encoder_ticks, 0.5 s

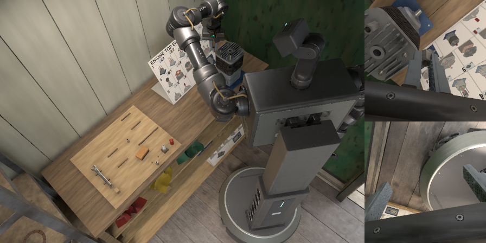R joints 17 28 -123 57 0 -25 -136, 106 -323 537, 0 0 -100, -97 26 0, 110. L joints 109 21 -116 86 -72 19 140, 583 202 1145, 0 0 -100, 24 97 0, 12. Torso joints 891. Base. Camera -563 411 2332, 52 1 -85, -13 -99 -9
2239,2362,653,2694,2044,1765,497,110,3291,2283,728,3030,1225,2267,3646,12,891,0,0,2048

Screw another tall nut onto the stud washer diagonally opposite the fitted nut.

2239,2362,653,2696,2043,1762,497,110,3270,2058,675,2704,1215,2399,3754,9,891,0,0,2048
